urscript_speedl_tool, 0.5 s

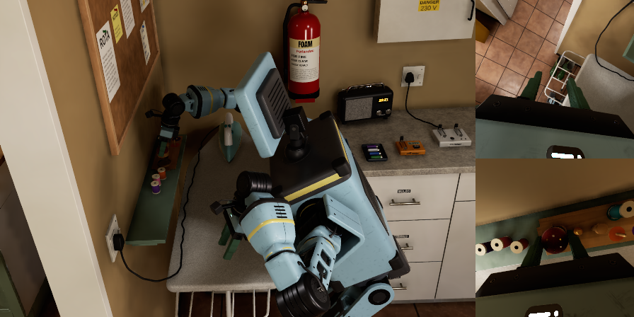R -363 1023 1757, -34 94 1, 0 -1 100, 47. L -88 931 1053, -41 90 -10, -25 0 97, 50. Base. Camera 2095, -3 52 85, 100 6 0

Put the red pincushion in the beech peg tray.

speedl(in_tool([-0.016, 0.003, 0.044, 0.00, 0.00, 0.00]), a=5) # right
rq_move(169) # right
speedl(in_tool([0.000, 0.000, 0.000, 0.00, 0.00, 0.00]), a=5) # left
rq_move(140) # left
set_base([0.000, 0.000, 0.000])
